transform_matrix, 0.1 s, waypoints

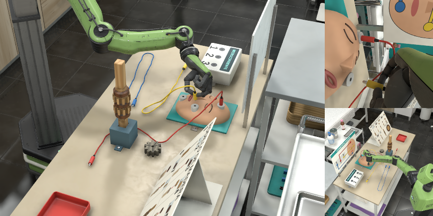R 367 -757 113, -55 -62 -56, 73 -69 4, 2, tips 19 34 107, 18 56 108, 6 45 63, -10 43 57. Base. Camera -155 -1970 1155, 24 73 -64, 95 -31 0
matrix: 0.408 0.726 -0.554 0.367 0.383 -0.687 -0.618 -0.757 -0.829 0.041 -0.558 0.113; gripper: 0.002; thumb: 0.019 0.034 0.107; index: 0.018 0.056 0.108; middle: 0.006 0.045 0.063; ring: -0.010 0.043 0.057
base: 0.000 0.000 0.000

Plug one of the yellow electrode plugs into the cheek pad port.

matrix: 0.390 0.738 -0.550 0.367 0.405 -0.674 -0.617 -0.756 -0.827 0.018 -0.562 0.103; gripper: 0.000; thumb: 0.019 0.038 0.105; index: 0.019 0.052 0.106
base: 0.000 0.000 0.001
